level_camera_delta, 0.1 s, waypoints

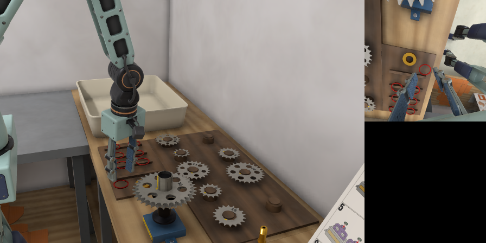R -147 510 822, -9 99 12, -66 3 -75, 49. Base. Camera 574, 1 41 91, 100 -3 0

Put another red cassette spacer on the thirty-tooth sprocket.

R500498501497467496499 B500501500
